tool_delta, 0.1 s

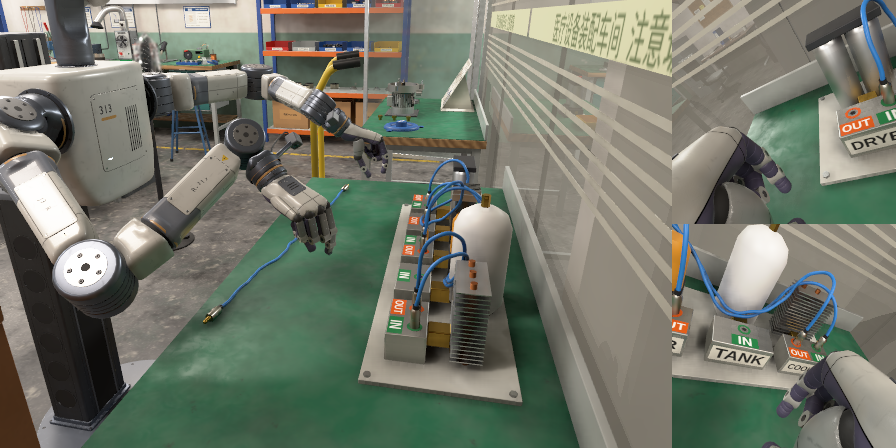R -31 377 803, 22 98 0, 76 -17 -63, 13, tips 15 27 124, 15 66 125, 6 43 74, -10 40 66, -21 39 60. L 103 378 1273, 24 97 -9, -96 23 -15, 13, tips 15 -27 124, 15 -67 126, 6 -43 75, -10 -40 66, -21 -39 60. Base. Camera 1278, 0 38 92, 100 0 0

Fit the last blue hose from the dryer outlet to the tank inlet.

R469483500501481493501t500500500i500500500m500500500l500500500 L475512501499483511499t500501500i500500500m500500500r500500499l501500500 B500500500
